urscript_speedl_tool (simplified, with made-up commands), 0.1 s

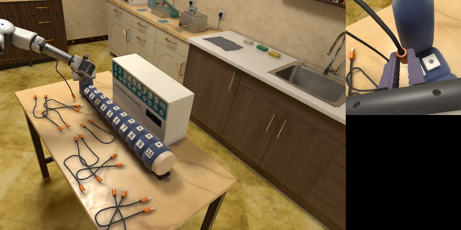R -412 725 1227, -34 66 67, 90 1 44, 14. Base. Camera 1687, 8 59 80, 99 -13 0

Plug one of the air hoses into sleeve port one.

speedl(in_tool([0.000, 0.000, 0.000, 0.00, 0.00, 0.00]), a=5)
rq_move(255)
set_base([0.000, 0.000, 0.00])
